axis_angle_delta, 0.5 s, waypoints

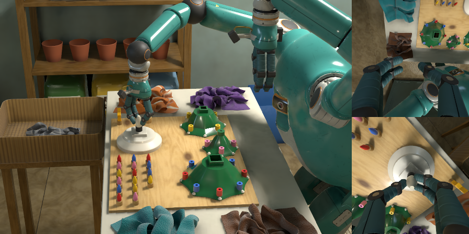R 594 -59 857, 0 0 -100, 69 -72 0, 12, tips 0 -14 144, 12 15 146, -12 14 146. L 316 352 1169, 0 0 -100, 0 -100 0, 31, tips 0 25 145, 12 -24 147, -12 -23 146. Base. Camera 631 1543 1714, -9 -88 -47, -100 9 1

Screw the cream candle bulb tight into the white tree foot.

right position: 0.0 -0.1 -0.3; rotation: -0.01 0.01 -1.00 22.7; gripper: 0.0; thumb: 0.0 1.7 -0.9; index: 0.0 -1.3 -0.5; middle: 0.0 -1.4 -0.6
left position: 0.0 0.0 0.0; gripper: 3.2; thumb: 0.0 0.0 0.0; index: 0.0 0.0 0.0; middle: 0.0 0.0 0.0
base: 0.0 0.0 0.0
